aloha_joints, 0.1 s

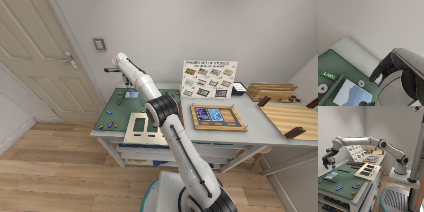R joints -41 50 41 -41 69 19, 719 513 93, -1 0 -100, 99 16 -1, 34, tips 21 28 177, 21 105 178, 9 61 106, -14 58 94, -30 56 84. Torso joints 340. Base. Camera 22 171 609, 70 10 -71, 15 -99 0
[-0.722, 0.879, 0.711, -0.708, 1.200, 0.339, 0.25, 0.021, 0.028, 0.177, 0.021, 0.105, 0.178, 0.009, 0.061, 0.106, -0.014, 0.058, 0.094, -0.030, 0.056, 0.084, 0.340, 0.000, 0.000, 0.000]

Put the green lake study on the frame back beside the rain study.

[-0.732, 0.915, 0.672, -0.731, 1.212, 0.364, 0.25, 0.021, 0.028, 0.177, 0.021, 0.104, 0.178, 0.009, 0.062, 0.106, -0.014, 0.058, 0.094, -0.030, 0.056, 0.084, 0.340, 0.000, 0.000, 0.000]
